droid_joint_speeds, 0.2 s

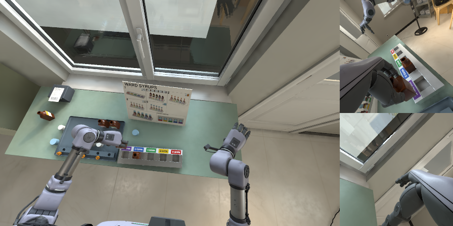R joints -26 7 135 139 58 -140, 390 -304 244, 37 -38 -85, 75 -42 52, 96, tips 15 -12 123, 26 105 124, 5 106 125, -16 106 122, -40 102 103. L joints -18 37 115 71 -83 -75, 289 310 138, 0 0 -100, -3 100 0, 36, tips 15 -21 124, 23 -72 125, 5 -72 125, -12 -43 55, -28 -40 51. Torso joints 609. Base. Camera 216 6 916, 36 4 -93, 10 -99 0

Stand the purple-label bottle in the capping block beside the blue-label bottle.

[0.00, 0.01, 0.00, 0.00, 0.00, 0.00, 0.00, 0.000, 0.000, 0.000, 0.000, 0.000, 0.000, 0.000, 0.000, 0.000, 0.000, 0.000, 0.000, 0.000, 0.000, 0.000, -0.08, 0.00, 0.05, -0.02, 0.04, 0.00, 0.78, 0.000, 0.000, 0.000, 0.000, 0.000, 0.000, 0.000, 0.000, 0.000, 0.000, 0.000, 0.000, 0.000, 0.000, 0.000, 0.000, 0.000, 0.000, 0.00]
